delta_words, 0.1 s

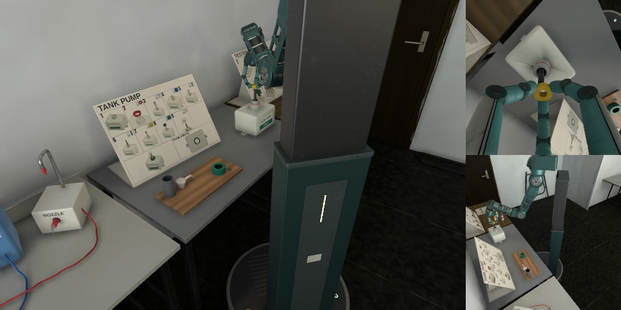R 84 474 1310, 0 100 -1, -32 -1 -95, 22, tips 0 -20 151, 17 10 151, -16 9 151. Base. Camera 692, -2 54 84, 100 3 0

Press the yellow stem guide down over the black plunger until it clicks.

R right 3 down 2 away 4 tipaway 0 close 15t500528483i465481472m536481472 B500500500
